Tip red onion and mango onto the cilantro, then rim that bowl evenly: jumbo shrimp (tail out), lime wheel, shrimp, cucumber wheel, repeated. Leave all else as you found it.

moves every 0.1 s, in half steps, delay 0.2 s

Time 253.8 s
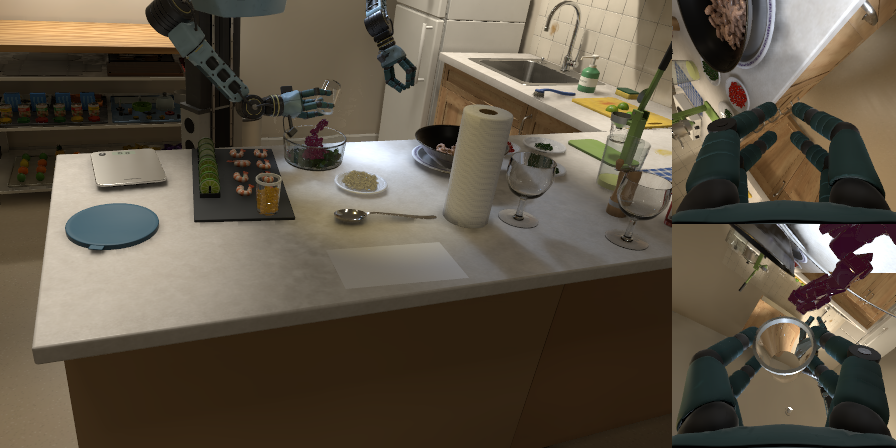C528 R501622655590500543465558574049t519468631i519533631m481533631r481468631e399566632 L569624732552581473430558540015t519516631i519485631m481484631r481515631e533553818

hold
hold
R499498502
R501498503
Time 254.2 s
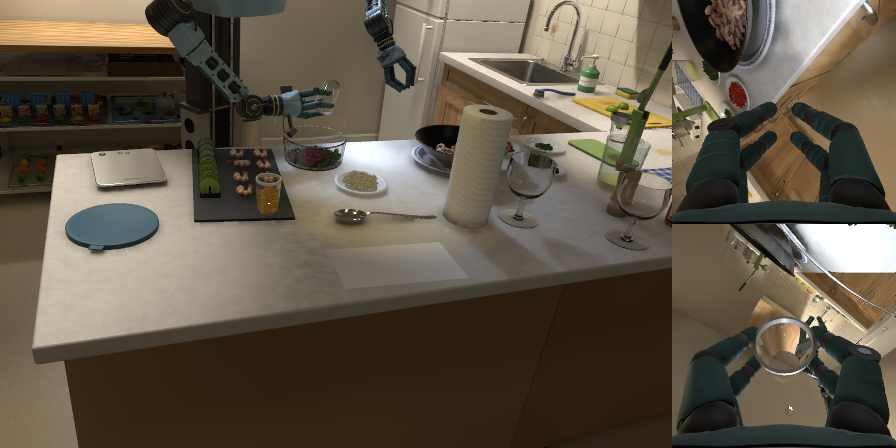C528 R501622655590500543465558574049t519468631i519533631m481533631r481468631e399566632 L569624732552581473430558540015t519516631i519485631m481484631r481515631e533553818

hold
hold
hold
R499500506486500506500
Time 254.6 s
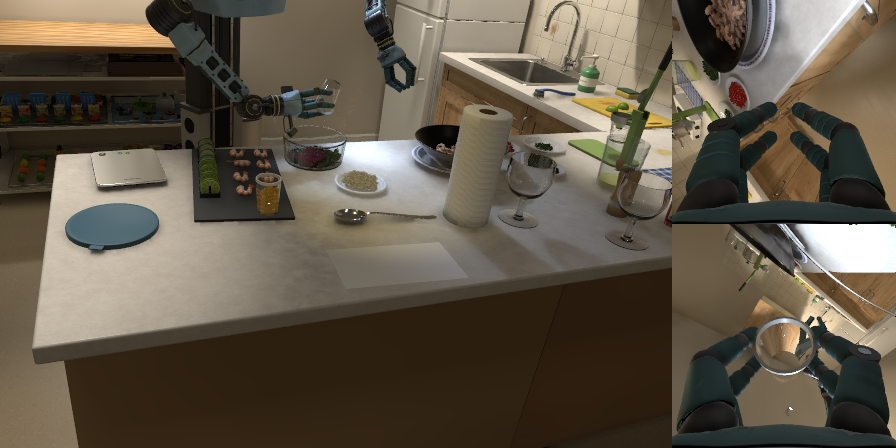C528 R502622655590500543465558574049t519468631i519533631m481533631r481468631e400566632 L569624732552581473430558540015t519516631i519485631m481484631r481515631e533553818

R501498512467500513500
R504498520440500522500e478456485
R505496525420498527500
R507496530405498533500
R508494538402498536500
